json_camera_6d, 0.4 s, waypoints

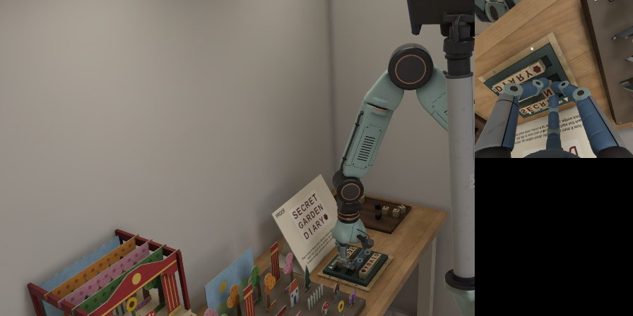R 322 302 1491, 11 91 40, -99 6 12, 11, tips 0 -18 147, 3 2 146, -17 9 146. Base. Camera 943, -10 -92 -39
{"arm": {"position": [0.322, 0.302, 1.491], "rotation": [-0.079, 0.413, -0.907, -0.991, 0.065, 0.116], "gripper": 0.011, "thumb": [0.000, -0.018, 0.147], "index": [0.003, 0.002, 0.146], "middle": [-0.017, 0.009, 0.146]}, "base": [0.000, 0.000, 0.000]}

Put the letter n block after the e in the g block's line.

{"arm": {"position": [0.322, 0.314, 1.496], "rotation": [-0.080, 0.407, -0.910, -0.992, 0.061, 0.114], "gripper": 0.000, "thumb": [0.000, -0.013, 0.145], "index": [0.000, 0.000, 0.144], "middle": [-0.011, 0.006, 0.144]}, "base": [0.000, 0.000, 0.000]}
